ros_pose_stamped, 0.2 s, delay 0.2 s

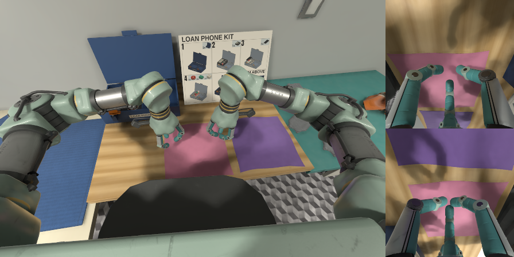R 430 -132 54, -1 5 -100, -89 45 3, 7, tips 0 -14 142, 9 5 141, -9 5 141. L 419 61 54, 0 -5 -100, 84 54 -3, 29, tips 0 23 146, 20 -11 146, -20 -11 146. Base. Head -4 53. Camera 101 -6 546, 60 -4 -80, -7 -100 0
right_pose: {position: {x: 0.4298, y: -0.1321, z: 0.0540}, orientation: {x: -0.523, y: 0.852, z: 0.024, w: 0.010}}
right_gripper: {position: 0.0068}
right_thumb: {thumb_x: 0.0000, thumb_y: -0.0139, thumb_z: 0.1424}
right_index: {index_x: 0.0085, index_y: 0.0047, index_z: 0.1409}
right_middle: {middle_x: -0.0094, middle_y: 0.0050, middle_z: 0.1409}
left_pose: {position: {x: 0.4194, y: 0.0613, z: 0.0542}, orientation: {x: 0.477, y: 0.878, z: -0.023, w: 0.013}}
left_gripper: {position: 0.0294}
left_thumb: {thumb_x: 0.0000, thumb_y: 0.0229, thumb_z: 0.1464}
left_index: {index_x: 0.0195, index_y: -0.0113, index_z: 0.1462}
left_middle: {middle_x: -0.0195, middle_y: -0.0114, middle_z: 0.1462}
base: {forward: 0.0000, left: 0.0000, turn_left: 0.000}
head: {pan: -0.068, tilt: 0.927}

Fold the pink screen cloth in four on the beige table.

right_pose: {position: {x: 0.4297, y: -0.1322, z: 0.0538}, orientation: {x: -0.523, y: 0.852, z: 0.023, w: 0.011}}
right_gripper: {position: 0.0298}
right_thumb: {thumb_x: 0.0000, thumb_y: -0.0226, thumb_z: 0.1468}
right_index: {index_x: 0.0203, index_y: 0.0113, index_z: 0.1472}
right_middle: {middle_x: -0.0201, middle_y: 0.0115, middle_z: 0.1471}
left_pose: {position: {x: 0.4194, y: 0.0613, z: 0.0542}, orientation: {x: 0.477, y: 0.879, z: -0.023, w: 0.014}}
left_gripper: {position: 0.0299}
left_thumb: {thumb_x: 0.0000, thumb_y: 0.0230, thumb_z: 0.1464}
left_index: {index_x: 0.0198, index_y: -0.0116, index_z: 0.1463}
left_middle: {middle_x: -0.0198, middle_y: -0.0116, middle_z: 0.1464}
base: {forward: -0.0001, left: -0.0001, turn_left: -0.001}
head: {pan: -0.070, tilt: 0.927}
